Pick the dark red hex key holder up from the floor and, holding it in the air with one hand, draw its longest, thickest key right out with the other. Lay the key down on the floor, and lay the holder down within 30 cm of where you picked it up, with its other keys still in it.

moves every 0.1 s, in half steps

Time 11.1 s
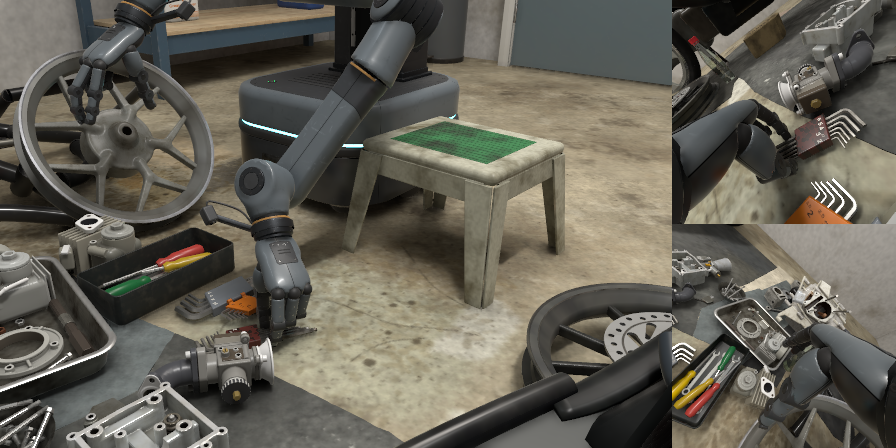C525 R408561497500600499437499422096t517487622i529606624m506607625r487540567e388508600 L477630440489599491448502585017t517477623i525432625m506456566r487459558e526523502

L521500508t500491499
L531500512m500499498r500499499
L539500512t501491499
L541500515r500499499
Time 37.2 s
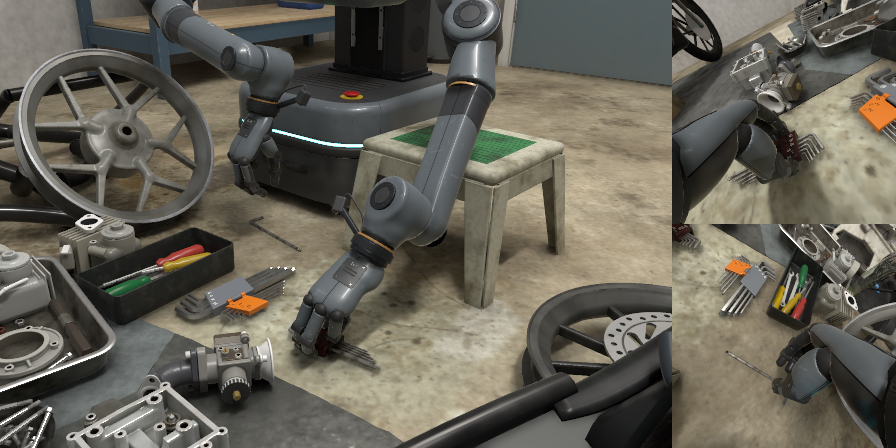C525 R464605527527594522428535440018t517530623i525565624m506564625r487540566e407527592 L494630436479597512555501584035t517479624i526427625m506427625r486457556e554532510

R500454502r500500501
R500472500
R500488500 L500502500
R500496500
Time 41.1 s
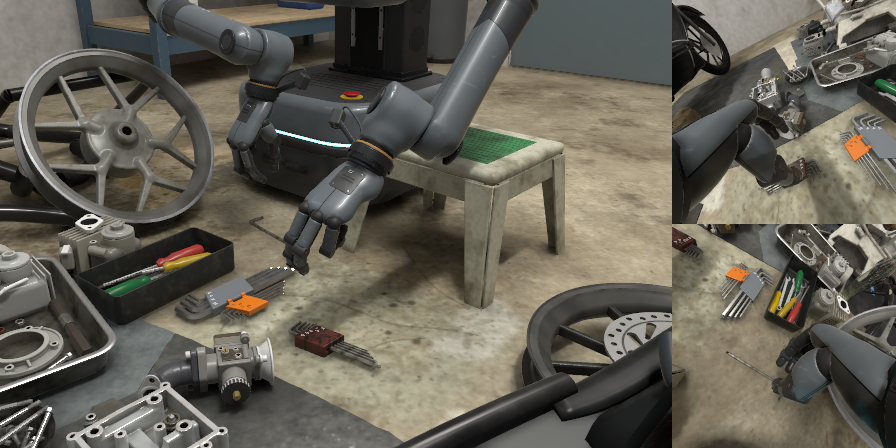C525 R464598528528593523428536440018t517529623i525564625m506564625r487540567e404524591 L493598440479597512555502584058t517491624i527416625m506416624r487460567e569498500

hold
hold
hold
hold
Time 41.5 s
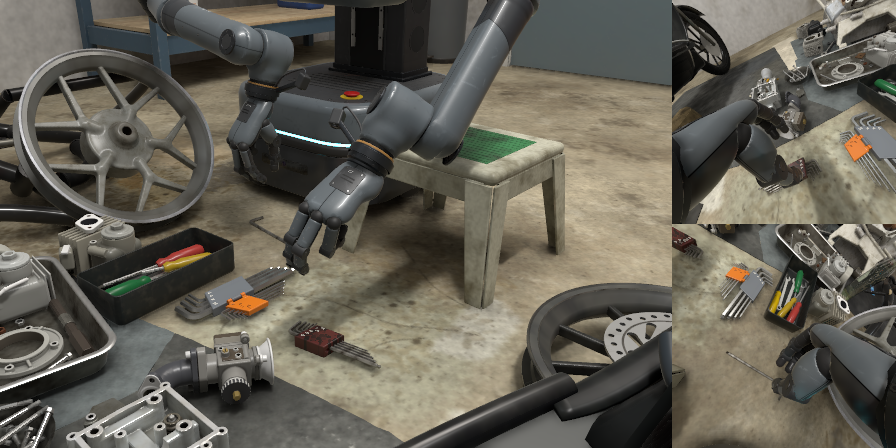C525 R464598528528593523428536440018t517529623i525564625m506564625r487540567e404524591 L493598440479597512555502584058t517491624i527416625m506416624r487460567e569498500

done
